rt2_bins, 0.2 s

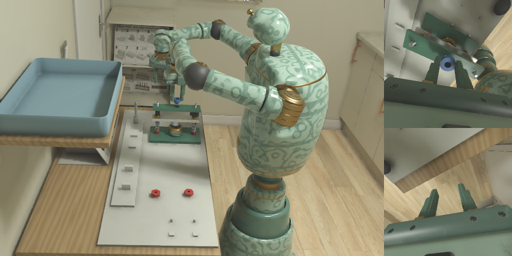R 480 -407 141, -1 -1 -100, 97 -26 0, 42. L 410 -115 196, 0 0 -100, -97 -26 0, 30. Base. Camera 474 1469 964, -7 -86 -50, -100 5 7

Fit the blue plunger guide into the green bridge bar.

0 128 128 128 128 128 128 158 127 130 120 128 130 128 205 128 128 128
